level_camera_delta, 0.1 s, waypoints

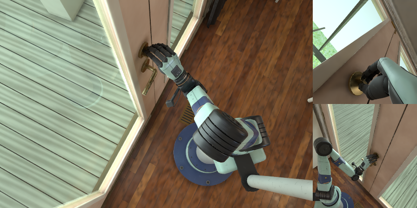R -36 808 402, -73 3 68, -13 -99 -10, 3, tips 16 39 124, 21 58 126, 4 56 126, -13 50 122, -28 52 109. Camera 1897, -1 97 25, 100 1 0

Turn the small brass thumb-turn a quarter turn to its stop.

R500500499528499473497t505540476i498473487m501487493r500501500l500500500
